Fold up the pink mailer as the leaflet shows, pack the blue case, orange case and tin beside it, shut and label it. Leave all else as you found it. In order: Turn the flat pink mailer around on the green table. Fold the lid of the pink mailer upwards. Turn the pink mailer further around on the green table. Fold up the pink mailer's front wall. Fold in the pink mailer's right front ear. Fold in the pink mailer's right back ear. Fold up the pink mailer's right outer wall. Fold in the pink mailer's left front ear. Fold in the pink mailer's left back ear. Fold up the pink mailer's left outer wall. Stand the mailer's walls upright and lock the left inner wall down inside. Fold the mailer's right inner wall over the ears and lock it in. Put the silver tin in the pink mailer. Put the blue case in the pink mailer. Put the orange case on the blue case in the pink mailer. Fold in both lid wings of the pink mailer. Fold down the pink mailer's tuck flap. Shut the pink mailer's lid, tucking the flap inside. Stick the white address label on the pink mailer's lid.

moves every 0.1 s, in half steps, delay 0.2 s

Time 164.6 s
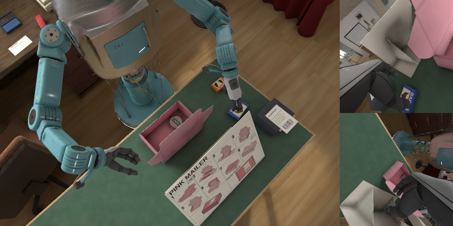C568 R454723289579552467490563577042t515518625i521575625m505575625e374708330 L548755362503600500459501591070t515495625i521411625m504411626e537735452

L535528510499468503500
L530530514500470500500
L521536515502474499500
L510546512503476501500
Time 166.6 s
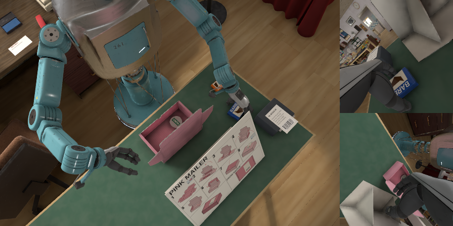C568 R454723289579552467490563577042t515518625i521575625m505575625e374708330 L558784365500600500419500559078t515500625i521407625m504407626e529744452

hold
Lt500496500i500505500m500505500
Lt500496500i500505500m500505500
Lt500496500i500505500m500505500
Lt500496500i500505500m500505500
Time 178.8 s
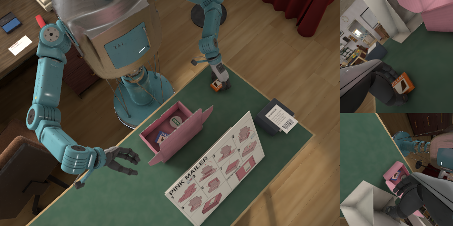C568 R454723289579552467490563577042t515518625i521575625m505575625e373707330 L540784399500600500435500576044t515484624i521425625m504424625e533740490

hold
hold
L500486500
L500470500
L502450496502504496500e520480490
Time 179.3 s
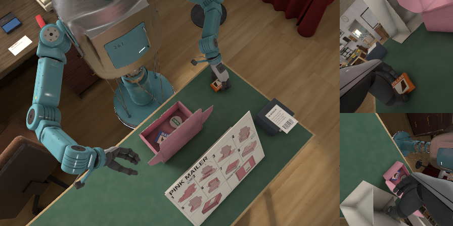C568 R454723289579552467490563577042t515518625i521575625m505575625e373707330 L540784399500600500435500576044t515484624i521426626m504425625e533740490

L503438491502506492500
L499434484503510491500
L490440478503512493500
L468454461503518498500
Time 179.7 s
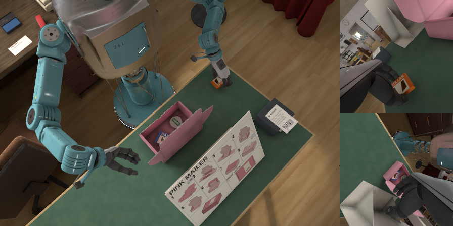C568 R454723289579552467490563577042t515518625i521575625m505575625e373707330 L540774397504600501437502578044t515484624i521426626m504425625e537737489

L445468448502526503500
L429478434500532507500
L421484427501534509500
L420486421501536509500
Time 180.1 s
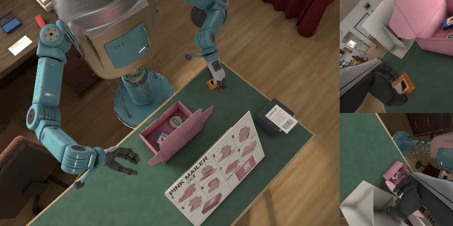C568 R454723289579552467490563577042t515518625i521575625m505575625e373707330 L532765389504600502450500587044t515484624i521426626m504425625e538738478

L421486415502538506500
L423484414502540506500
L423482412501540504500
L422488413502540503500
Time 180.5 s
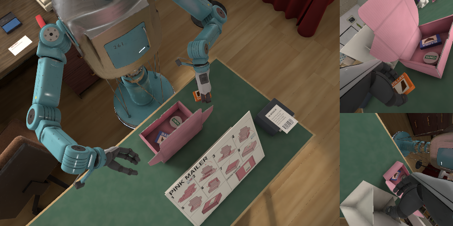C568 R454723289579552467490563577042t515518625i521575625m505575625e373707330 L517762374500600503471498596044t515484624i521426626m504425625e535741460

L420498414504542502500
L418502415504542502500
L419500412501540502500
L419494412498536501500
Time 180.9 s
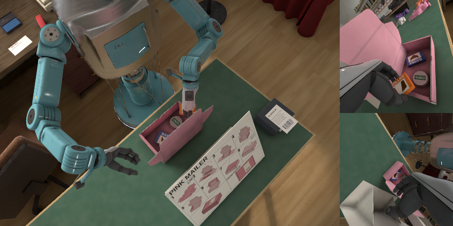C568 R454723289579552467490563577042t515518625i521575625m505575625e373707330 L499760354499600506505494600044t515484624i521426626m504425625e528738440

L421492415493534500500
L423492422488530500500
L432500432488526500500
L457530459491516501500
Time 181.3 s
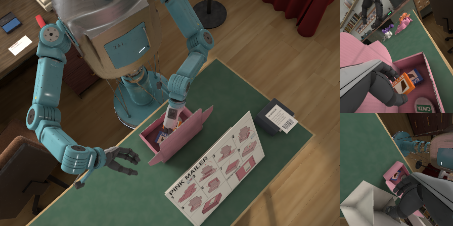C568 R454723289579552467490563577042t515518625i521575625m505575625e373707330 L484759338500600506528495596044t515484624i521426626m504425625e517732422

L485566484t502486498i499509498
L502586499
L503584501
L501564502
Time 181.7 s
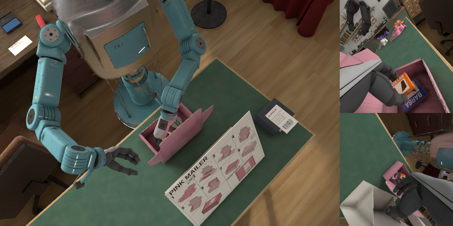C568 R454723289579552467490563577042t515518625i521575625m505575625e373707330 L474765329500600500540500592044t515484624i521426626m504425625e509732416

L500538500
L500516500
hold
hold
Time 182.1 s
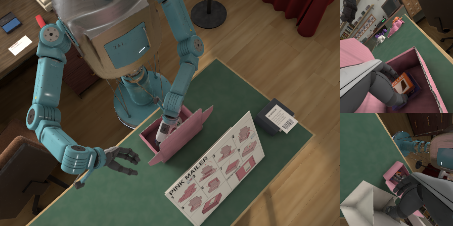C568 R454723289579552467490563577042t515518625i521575625m505575625e373707330 L474779329500600500540500592044t516484624i521426625m504426625e506737418

R516510532498508501500t500499500i500501500m500501500 Lt500490499i500507499m500503499
R533520565498518501500 L501498502t500497500i500502500m500501500
R536524581500518500500 L501486502t500501500i500499500m500499500
R532520575502514499500 L500468500t500501500i500499500m500499500e513486494
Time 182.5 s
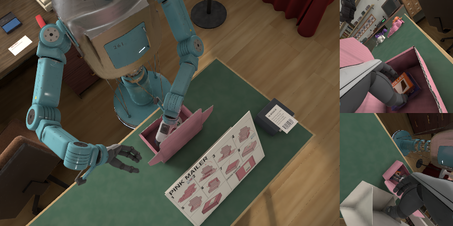C568 R456725293577553464493563577043t515518625i521576625m505576625e372708330 L474779329500600500540500592044t516485624i521426625m504425625e506737419

R519512547 L499442498t500501500i500498500m500498500
R508504519502502499500 L500422500t500502500i500498500m500497500
L500412500t500505500i500493500m500493500
L505412504502502499500t500504500
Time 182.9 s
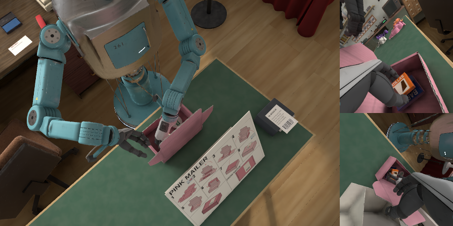C568 R461728305574552457500563577044t515517625i521576625m504576625e369713332 L474770329500600500540500592048t516487625i521424626m504423625e508735418

L528430520502512492500t500501500
L554450543502526484500
L571460561499538479500
L575462571495546474500
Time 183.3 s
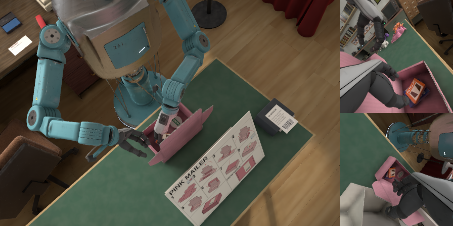C568 R461728305574552458500563578044t515517625i521576625m504576625e369713332 L478754332504600500545498589058t516490625i521417626m504417625e512728415

L574462573493554471500
L574462576491558472500
L575462575490562470500
L575464575489564472500
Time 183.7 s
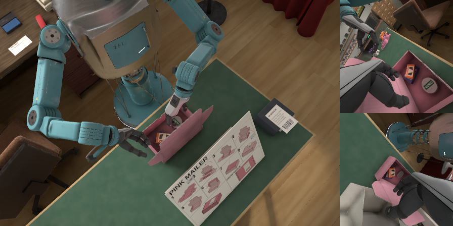C568 R461728305574552458500563578044t515517625i521576625m504576625e369713332 L494746346521597491571491570058t516489625i521417626m504417625e526725424

L576464570488564470500
L579466566488562470500
L579470559486560471500
L578474547484560472500
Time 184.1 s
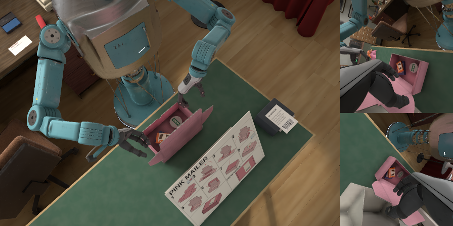C568 R461728305574552458500563578044t515517625i521576625m504576625e369713332 L508739358532591473590480538058t516489625i521417626m504417625e539720437

L573478529481558472500
L570480509478556474500
L567482492474554474500
L567486482471554474500
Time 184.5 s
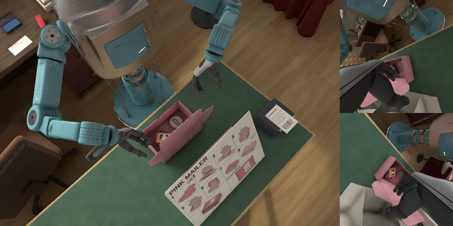C568 R461728305574552458500563578044t515517625i521576625m504576625e369713332 L524733367532579448593463502058t516489625i521417626m504417625e546716450

L567490478469552475500
L564492477469548475500
L541494485479530483500
L516496495
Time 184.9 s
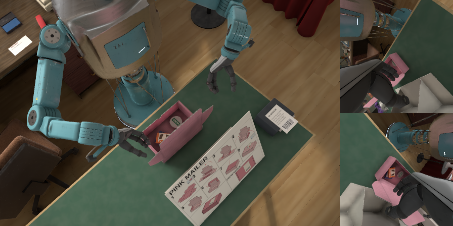C568 R461728305574552458500563578044t515517625i521576625m504576625e369713332 L539729363518559421578443475058t516489625i521417626m504417625e548714455

L502500499499502498500
L500500500
hold
B500495503
B501484509
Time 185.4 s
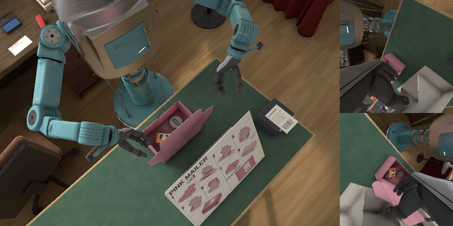C568 R461728305574552458500563578044t515517625i521576625m504576625e369713332 L543728361513552416573437472058t516489625i521417626m504417625e549714456

B503468518
B504455526
B505449530
B504450529
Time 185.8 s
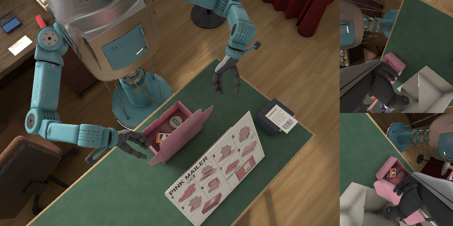C568 R461727303575552459498563578044t515517625i521576625m504576625e368713326 L541728361515552416573437474058t516489625i521417626m504417625e543714455

B503458524
B502472517
B501489507
hold
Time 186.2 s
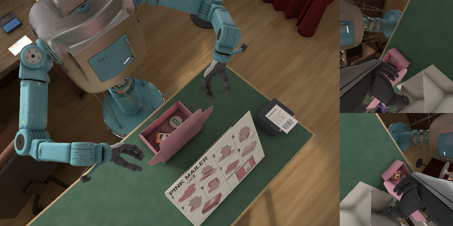C568 R457728293578552466492563577044t515517625i521576625m504576625e362713309 L532728357522552418575437480058t516489625i521417626m504417625e527714452

hold
hold
hold
hold
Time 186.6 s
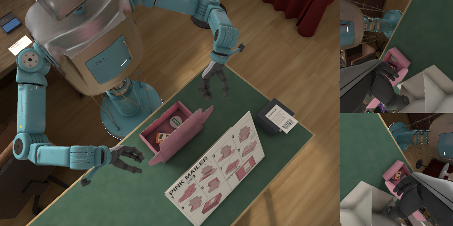C568 R457728291579552467490563577044t515517625i521576625m504576625e362713306 L530728357523552418576437481058t516489625i521417626m504417625e524714452

hold
hold
hold
R517524515t500506500i500495500m500495500 L485524484t499494500i500505500m500506500
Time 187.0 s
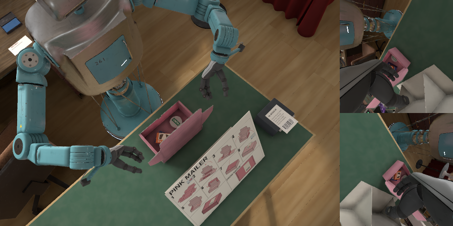C568 R456728291579552467490563577044t515517625i521576625m504576625e362713306 L530728357523552418576437481058t516489625i521417626m504417625e524714452

R535546532 L469546467t499488500i500511500m500511500
R543556537i500495500m500495500 L462556460t500488500i500512500m500512500
R538550533t501503499i500499500m500499500 L465550465t500496499i500502499m500501499
R526538526t501508498i500496499m500498499 L472538475i500502500m500502500
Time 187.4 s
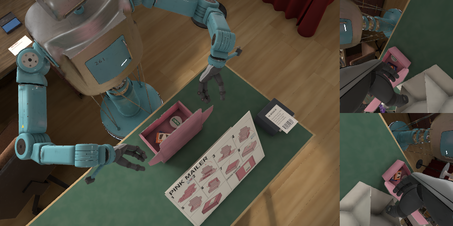C568 R460732294578553467490563577036t515521625i521572625m505572625e364716307 L527732354523553418576437481047t515484625i521422626m504423626e523717450

R516522518t500502500i500499500m499500500 L481522486t500501500i500502500m500501500
R508510509t500504500i500497500m500499500 L491510494t500495500i500506500m500504500
Rt500496501i500501501m500500501 Lt500499500i500502500m500502500
Lt500499500i500501500
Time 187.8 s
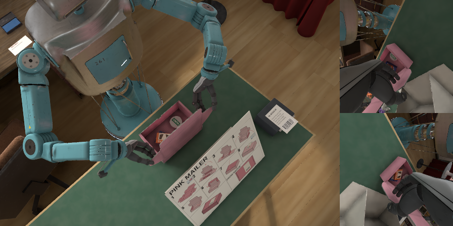C568 R466740299579552467490563577027t516527624i521569625m504570625e367720309 L521740348523552418575437481037t515480624i521428626m504428625e521721446

Lt500499500i500499500
Lt500499500
hold
hold
L503500501
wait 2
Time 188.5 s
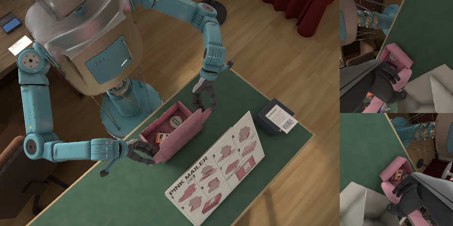C568 R466741300579552467490563577031t515524624i521570626m504570626e368720309 L521741348523552418576437481032t515477624i521430625m504430625e521721446

hold
Rt500506500i500494500m500495500 Lt500496500i500505500m500505500
hold
Ri500493500m500494500 Lt500496500i500505500m500505500
Rt499500500i500493500m500494500 Lt500496500i500505500m500505500
Rt500499500i500493500m500494500 Li500505500m500505500
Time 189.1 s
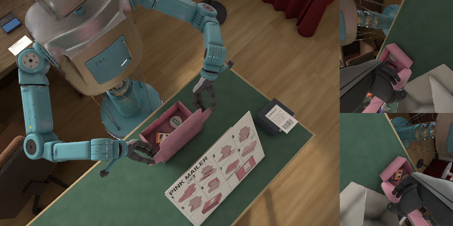C568 R466741300579552467490563577024t515527625i521565626m504567626e368720309 L521741348523552418576437481026t515474624i521434625m504433625e521721446

Ri500493500m500494500 Lt500497500i500505500m500505500
Ri500493500m500494500 Lt500501500i500505500m500505500
Ri500498499m500494500 Li500506500m500500499
Rm500494500 Li500506500
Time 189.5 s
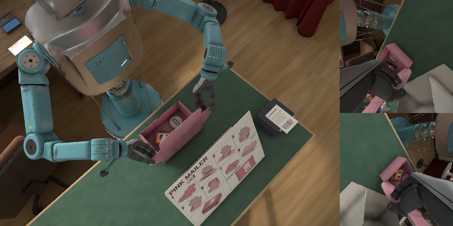C568 R466741300579552467490563577017t515527625i521558626m504560626e368720309 L521741348523552418576437481017t515471624i521440626m504439626e521721446

Rt500509499i500493498m500498499 Lt500495499i500503499m500502499
Rt501515496i500490497m500497497 Lt501488497i500505497m500505499
Rt501519495i499487496m500495496 Lt501482496i500508496m500507499
Lt501484496i499510496m500505499
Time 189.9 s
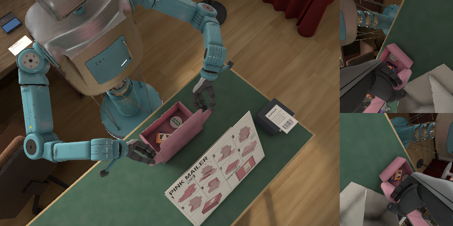C568 R466741300579552467490563577014t515526625i521554625m504556627e368720309 L521741348523553418576437481017t515473624i521443626m504440625e521721446

Ri499488495 Lm501505498
Ri499488495m500498499 Li499511496m501506497
hold
hold
